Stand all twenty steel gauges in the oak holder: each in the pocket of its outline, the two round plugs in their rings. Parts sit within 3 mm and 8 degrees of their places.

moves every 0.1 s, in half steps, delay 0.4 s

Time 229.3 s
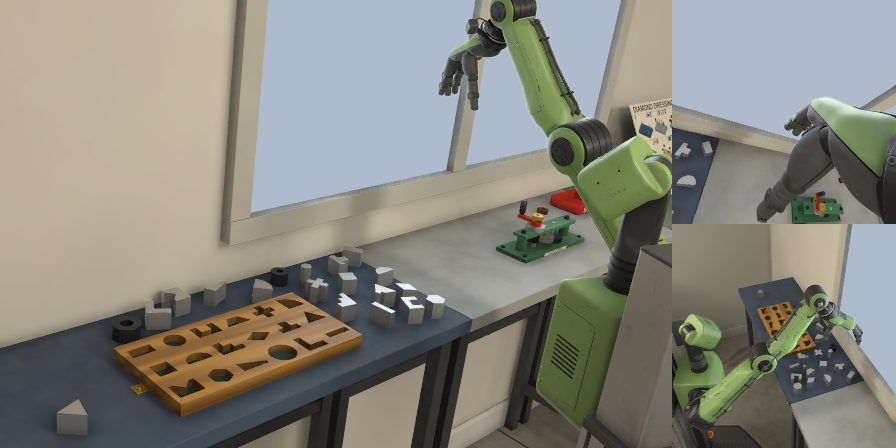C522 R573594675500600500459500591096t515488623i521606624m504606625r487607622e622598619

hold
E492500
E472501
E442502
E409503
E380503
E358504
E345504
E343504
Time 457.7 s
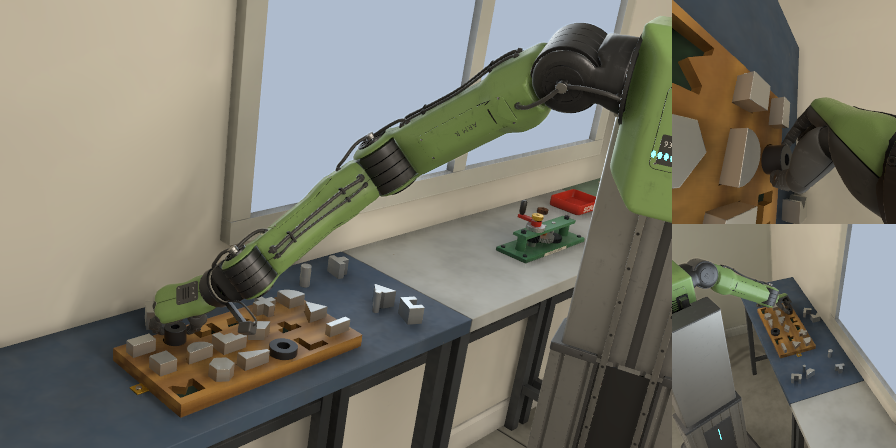C522 R453686570488579560402501479019t513524624i515570625m506545563r490543556e534603578

R502492501
R501486498501500503500
R501486498
R502490496
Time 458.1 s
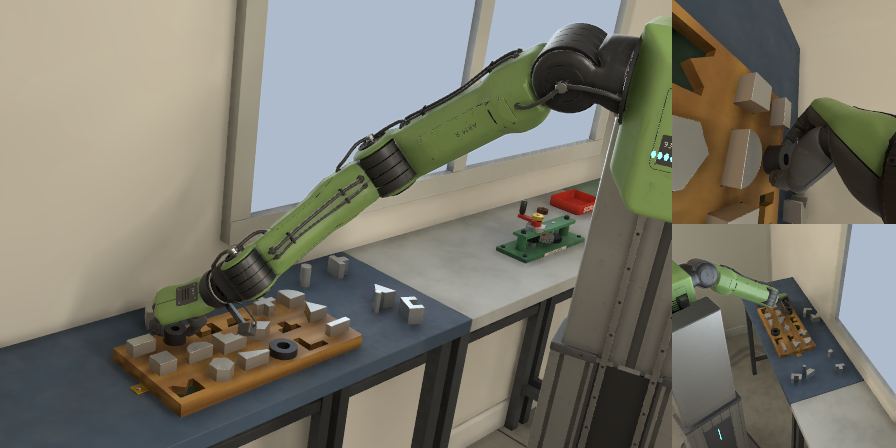C522 R453687570488579560402501479019t515523624i515570625m506545563r490543556e534604578

R501494498
R500496500500500500500
hold
hold
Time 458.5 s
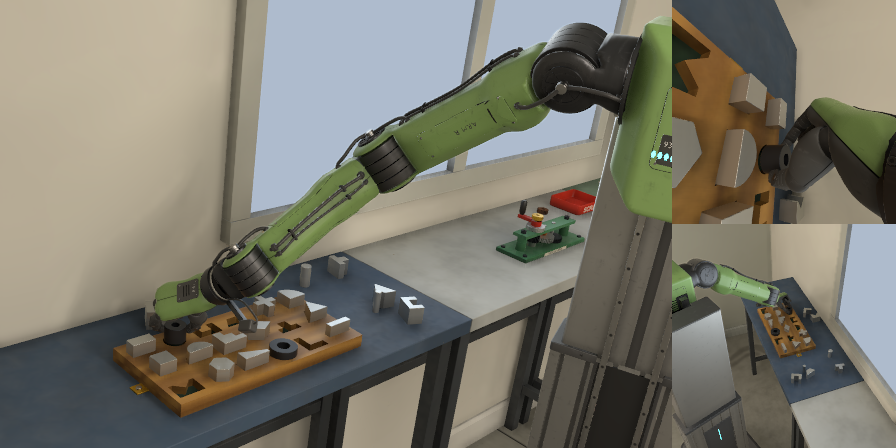C522 R453685570487579560402500479019t516523624i515570625m506545563r490543556e533602580

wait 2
R503500499497500501500
R502504501
R502506501498500499500
R501508498
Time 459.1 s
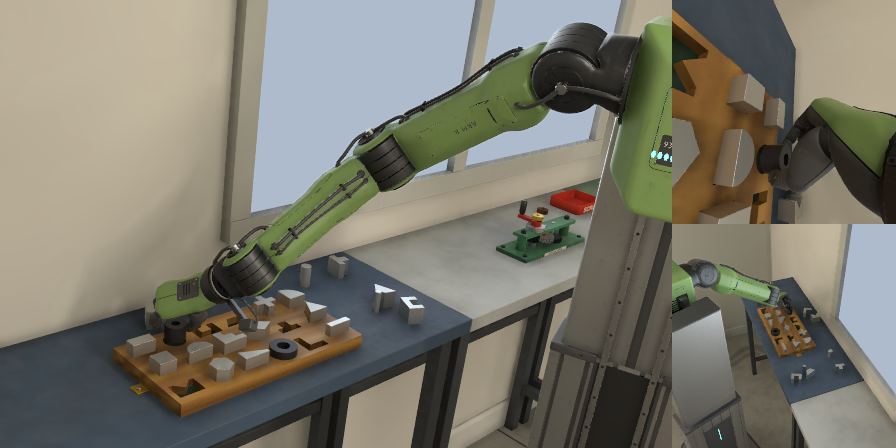C522 R453684570487579560402500479019t516523624i515570625m506545563r490543556e533602580

R502504496498500499500
R503502497
R502500501
R498500504
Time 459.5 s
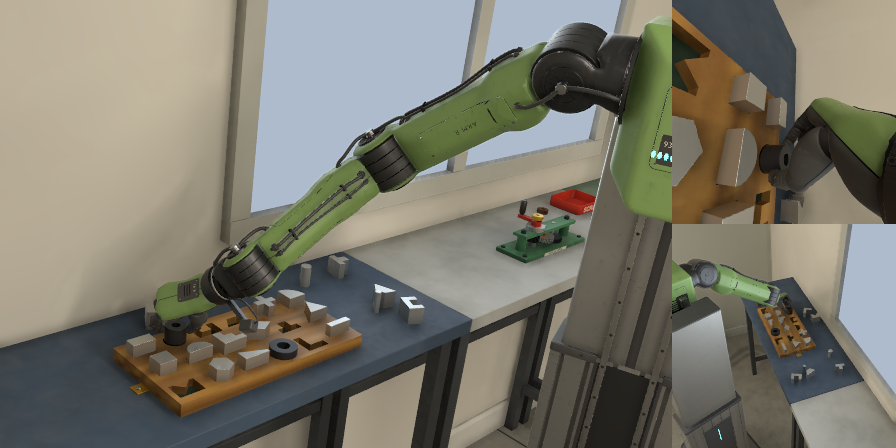C522 R453685570487580559402500479019t516523624i515570625m506545563r490543556e534602580

R498500499
R500500494
R503498497t500518495
R505498504
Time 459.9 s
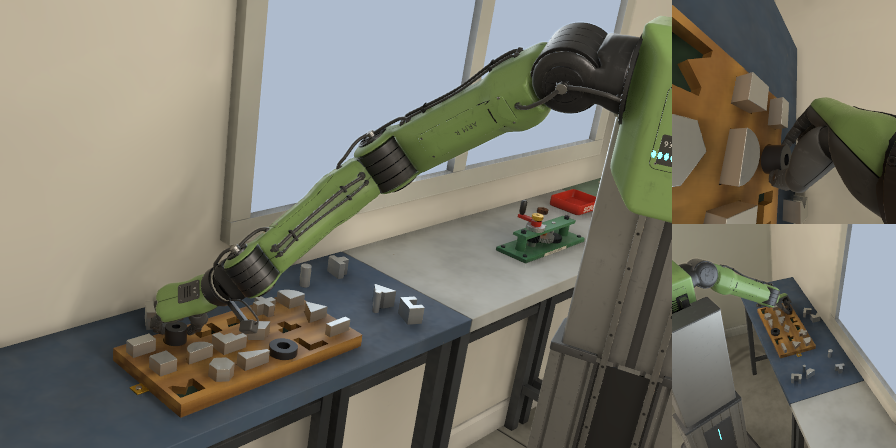C522 R453686571487580558402499479019t515523624i515570625m506545563r490543556e534603579

R500498504
R496498498
R500498494
R506498496
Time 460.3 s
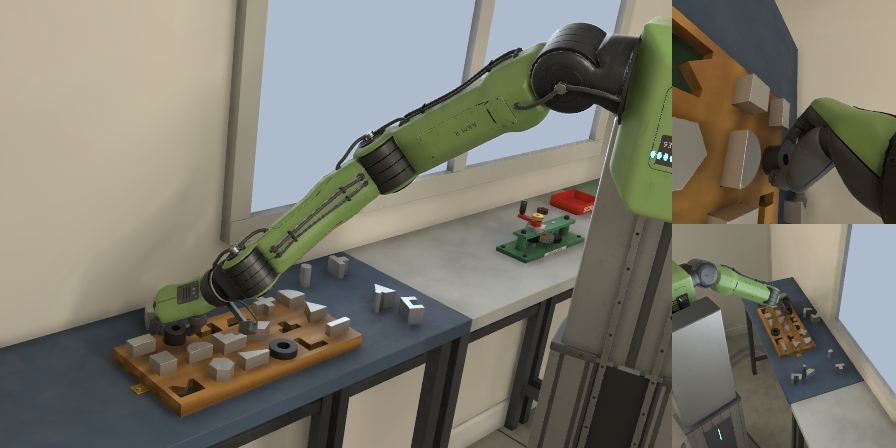C522 R453686570487580558402500479019t515523624i515570625m506545563r490543556e534603579

R506500502
R498500506
R498500499
R499498491
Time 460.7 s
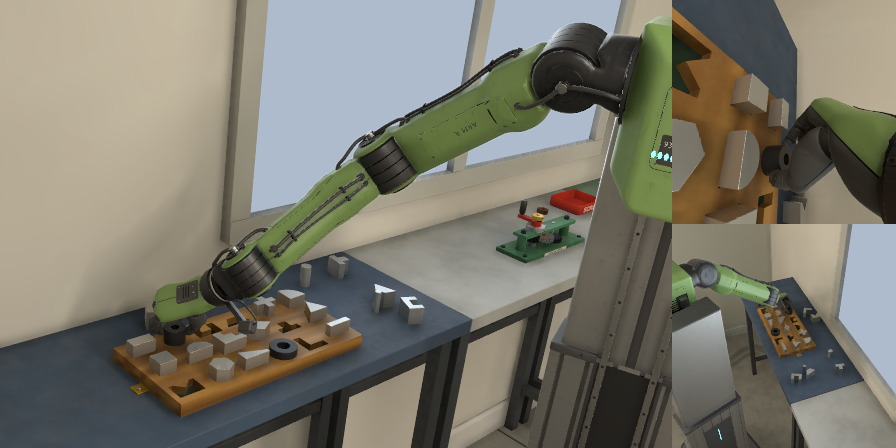C522 R453686570487580558402500479019t514523624i515570625m506545563r490543556e534603579

R504498495
R507498505
R505500504
R500502500
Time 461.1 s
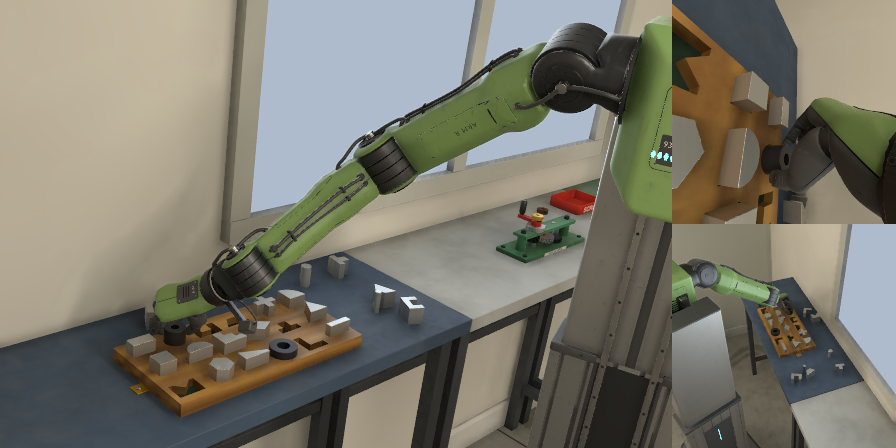C522 R453686570487580558402500479019t514523624i515570625m506545563r490543556e534603579

hold
R501500498
R501500498
hold
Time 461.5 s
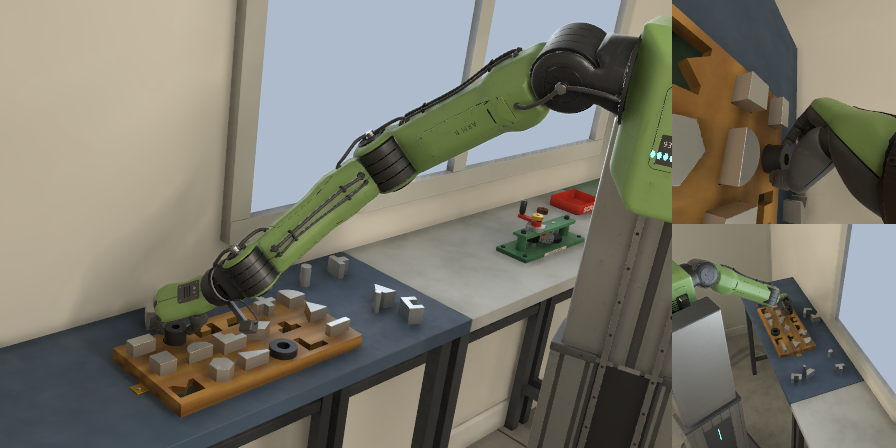C522 R453686571487580558402500479019t514524624i515570625m506545563r490543556e534603579

R501500498500500500500
hold
hold
R500500500
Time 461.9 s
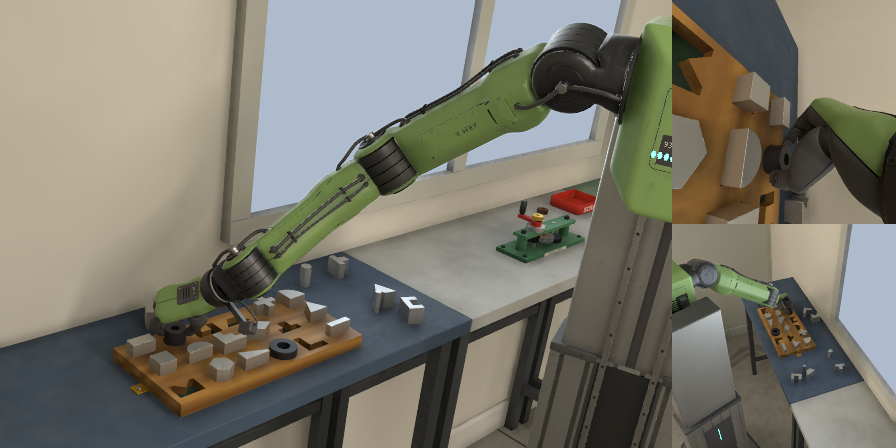C522 R453687570487580558402500479019t514523624i515570625m506545563r490543556e534603579

R500504500
R501506498501500498500
R501504498
hold
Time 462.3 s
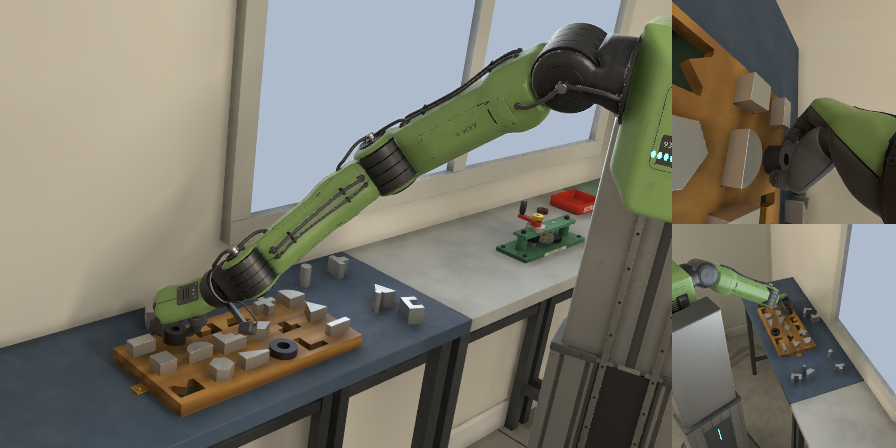C522 R453687570487580558402500479019t514523624i515570625m506545563r490543556e534603579

hold
hold
hold
hold
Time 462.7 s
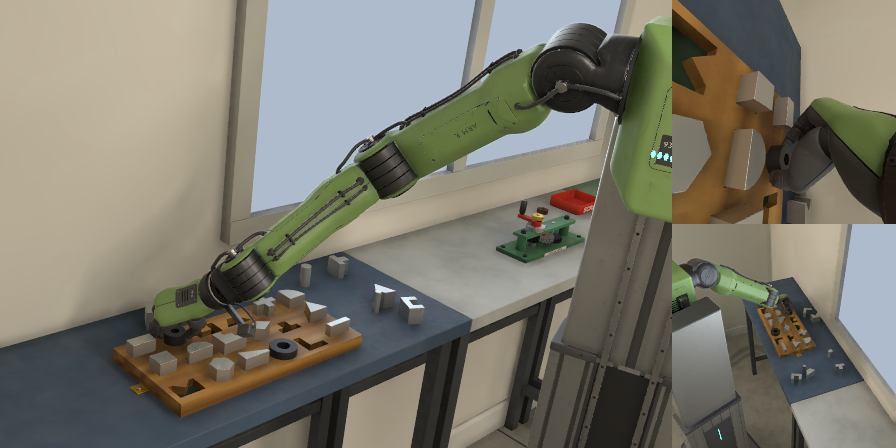C522 R453688570488580558402501479019t514523624i515570625m506545563r490543556e534604577

R503500499
hold
R503498499
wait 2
Rt501514497i502486497
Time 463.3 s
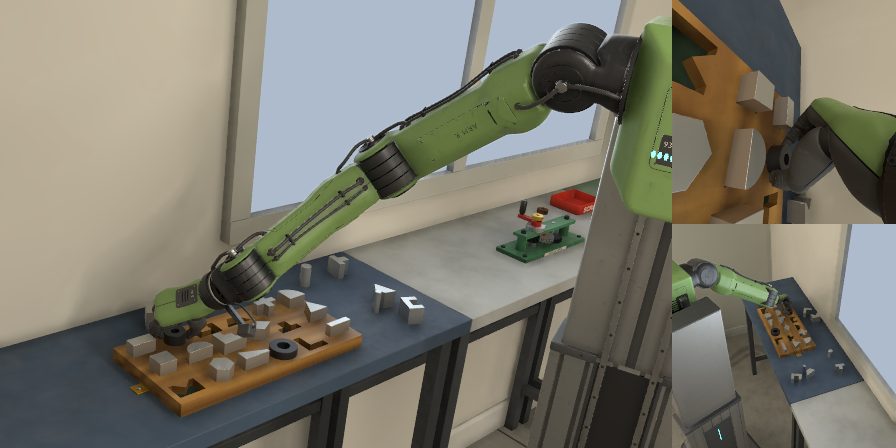C522 R453688570488580558402501479019t514524624i515570625m506545563r490543556e534604578

R502496501t501505499i501495499
Rt500499500i500501500
R503498499t500498500i500502500
Rt499497500i500503500
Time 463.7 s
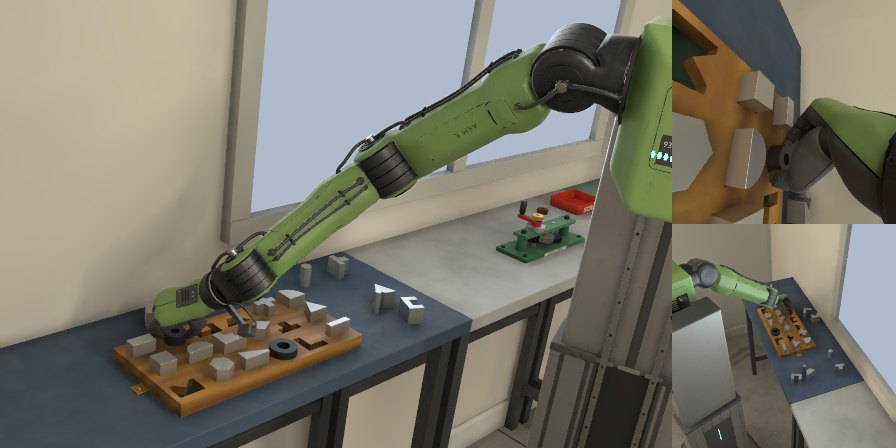C522 R453688570488580558402501479019t514524624i515570625m506545563r490543556e534604578

R501496498t499497500
R501484498501500503500
R503468499502498505500t500498500m500499504r500498504
R509464499500490506500m500498507r500497506
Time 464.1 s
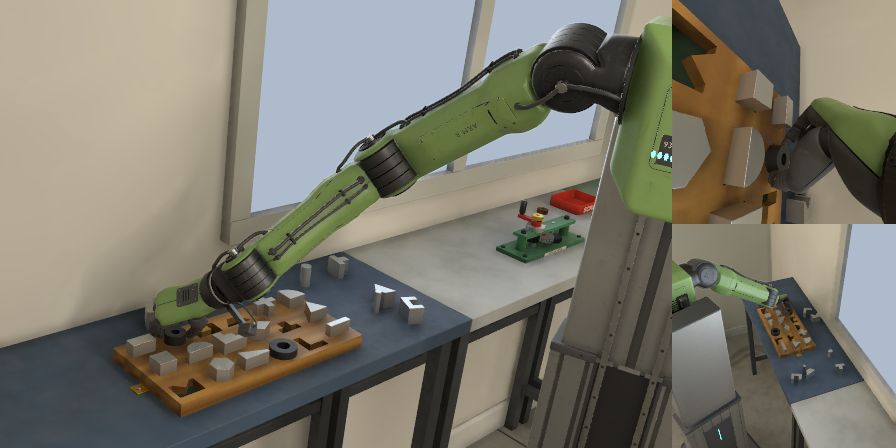C522 R453688571488580559402501479022t515522624i515573625m506545563r490543556e534604578

R516468494494482504500m500498507r500497507
R522480490489474500500m500500506r500499506
R526490485485468494500m500501505r500500504
R527494483483468489500r500500503
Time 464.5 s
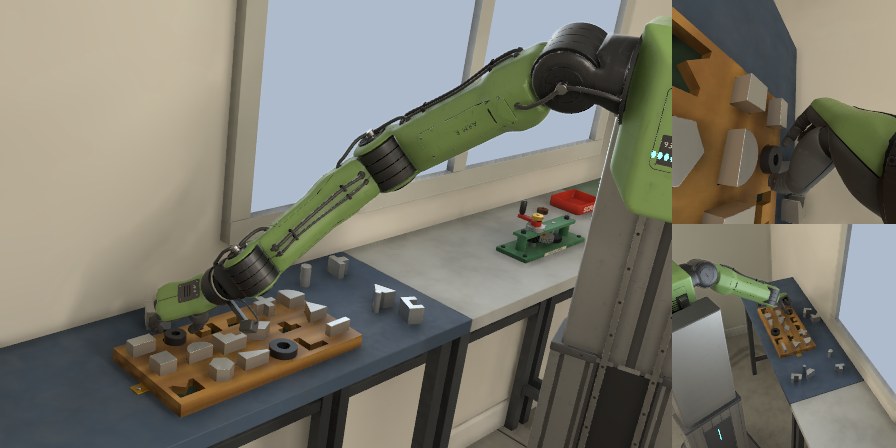C522 R453683570485579559403498477025t514519624i515575625m506544565r490542558e533599583

R526492480484470487500
R524492480485472483500
R522490479488474482500
R516490483491480485500
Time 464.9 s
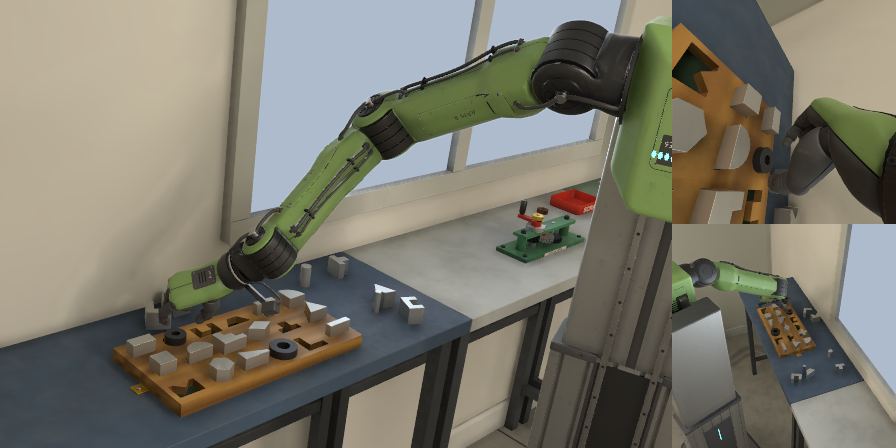C522 R457679567475584548409497459025t514519624i515575625m506543573r490540565e530586592

R510492487494486489500
R507496494
R503498499499498497500
hold
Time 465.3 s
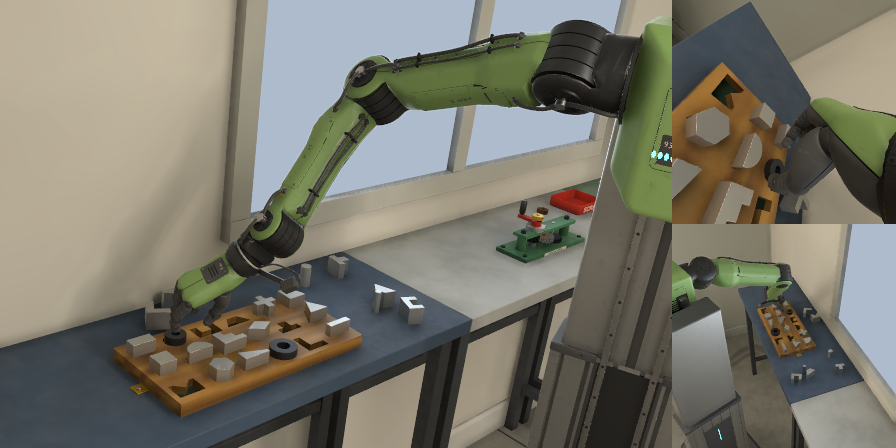C522 R462678562477591534419502441025t514519624i515575625m506543574r490540566e525574592

hold
B500500499
B500500493
B500500481
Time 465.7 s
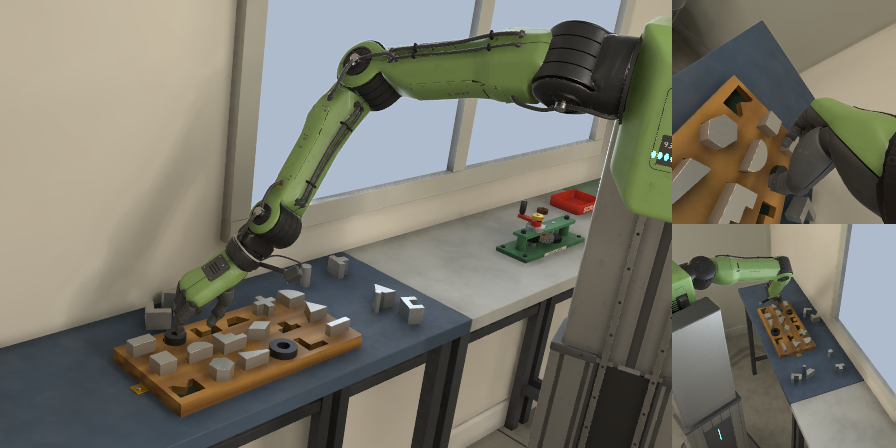C522 R463677561480593532422504438025t514519624i515575625m506543574r490540566e523572591

B500500466
R501500503 B500500453
R501500504 B500500442
B500500433
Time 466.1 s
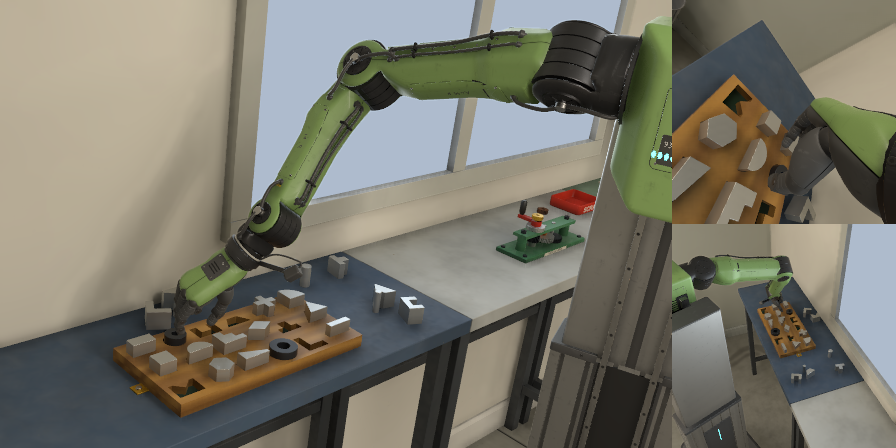C522 R463677563480593532421504439025t514519624i515575625m506543574r490540566e524571593

R501500502 B500500427
R502500500 B500500425
B500500424
B500500427
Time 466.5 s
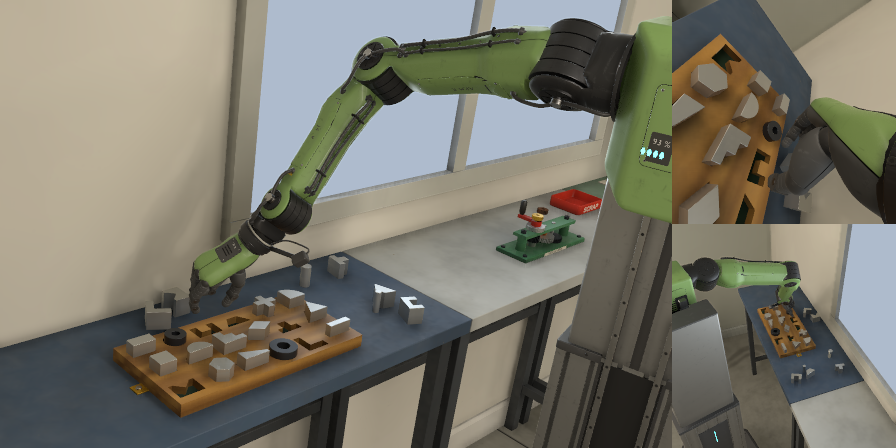C522 R469677588485593535413504451025t514519624i515575625m506543574r490540566e535571610

B500500431
B500500439
B500500449
B500500460
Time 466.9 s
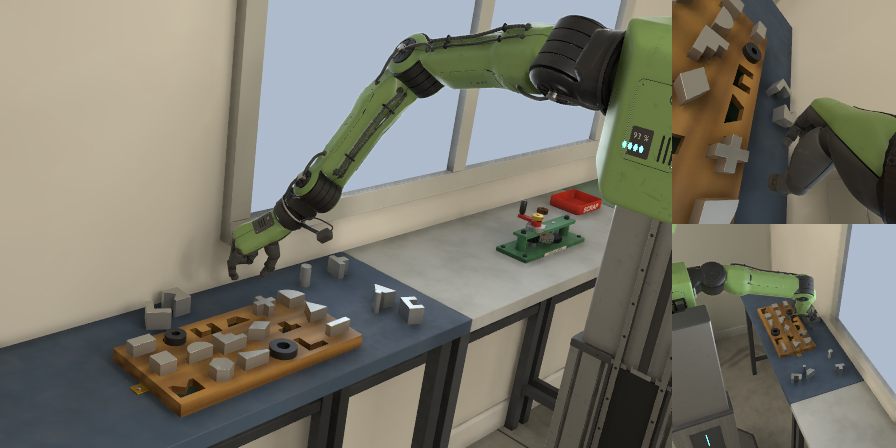C522 R484677624493593537404504471025t514519624i515575625m506543574r490540566e553572631

R499498496 B500500474
B500500488
R497498496
hold
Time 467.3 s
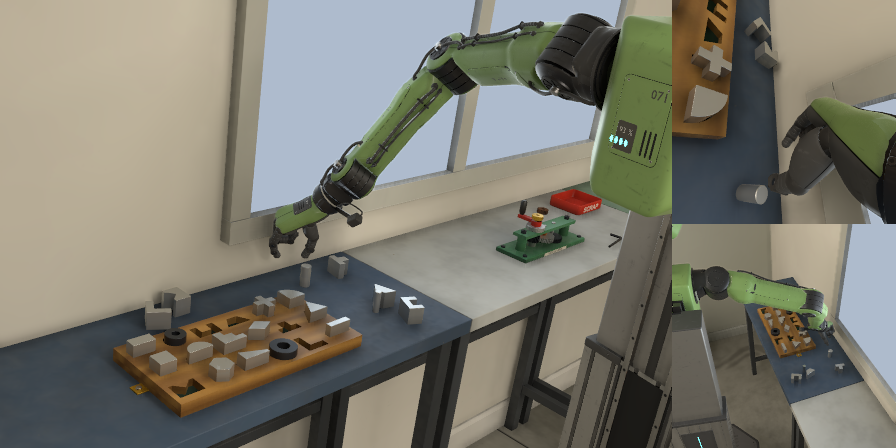C522 R501677649500593537401504488025t514519624i515575625m506543574r490540566e569572643

hold
hold
hold
R505510495500502502500t501502500i500498500
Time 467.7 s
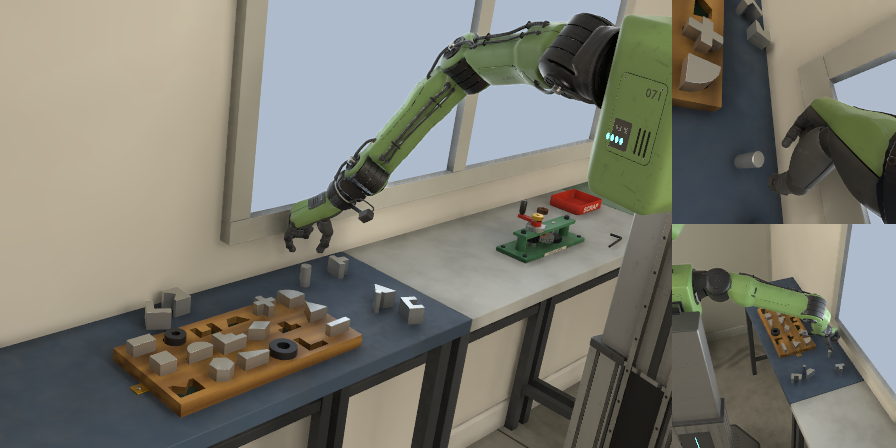C522 R504677653501593538400504492025t514519624i515575625m506543574r490540566e571572644

R508524488499504504500t501505499i501494499r500500499
R508536490499502504500t500503500i500497500r500501500
R505540495t500504500i500496500r500501500
R503534495500498502500t501510498i501491498m500500498r500500498
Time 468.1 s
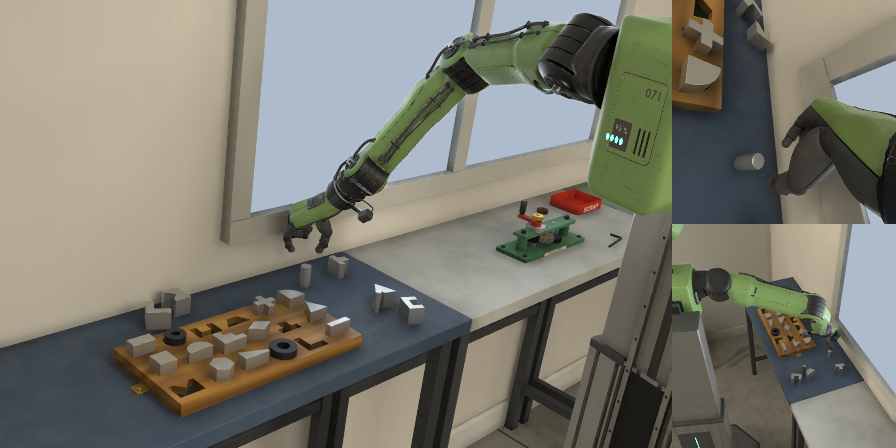C522 R504677653501593538400504491025t514519624i515575625m506543574r490540566e571572644

R499526496t500501500i500498500m500500501r500499500
Rt500506499i500493499m500500499r500500499
Rt499496501i499504501m500500502r500500501
Rm500500501r500500501
